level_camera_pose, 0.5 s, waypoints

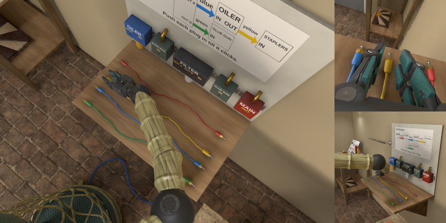R -236 996 489, -66 50 56, 64 -1 77, 30. Camera 1851, 2 95 31, 100 -3 0
R441749372434550556564499577030

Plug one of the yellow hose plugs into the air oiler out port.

R441752373432550554562499579030
